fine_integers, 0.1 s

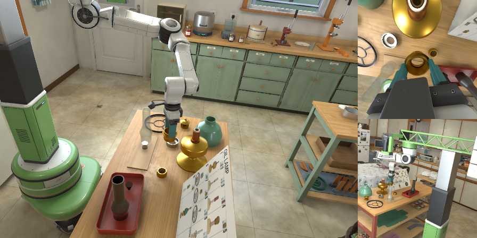R 752 -249 197, 0 1 -100, 33 -94 0, 58. Base. Camera 782 -1097 840, 0 83 -56, 99 6 9
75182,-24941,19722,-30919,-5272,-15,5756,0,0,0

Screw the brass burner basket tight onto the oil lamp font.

76584,-24742,22383,-30375,-7814,-5,4768,16,7,0
